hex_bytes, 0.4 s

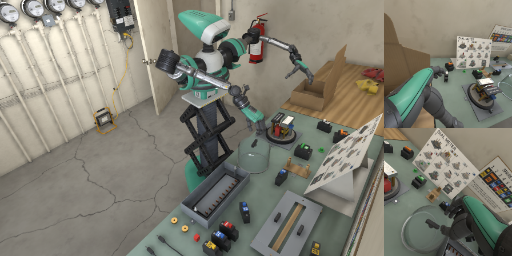R 243 696 956, 0 100 -1, 84 0 -55, 26, tips 15 26 124, 21 68 126, 4 67 126, -12 68 121, -28 70 110. L 599 670 1409, -46 70 -55, -77 -1 64, 96, tips 15 24 116, 21 -118 117, 4 -118 118, -13 -119 114, -28 -115 94. Base. Camera 912, -5 57 82, 100 9 0

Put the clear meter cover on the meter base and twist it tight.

84D8068E3800800800B93800800800800800800800800800800800800800800800800800800800800800000800800800800800800800800800800800800800800800800800800
